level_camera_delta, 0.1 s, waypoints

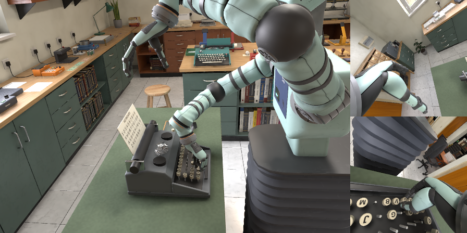R 47 683 872, -9 99 10, 67 14 -73, 4, tips 13 29 105, 13 53 105, 5 37 56. L -83 202 662, 0 100 0, 92 0 39, 81, tips 13 10 103, 18 -89 104, 3 -90 105. Base. Camera 746, -3 46 89, 100 7 0

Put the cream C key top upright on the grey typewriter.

R500500500500501500503t500498500i500501500m500499500 L500500499500500500500 B500500500
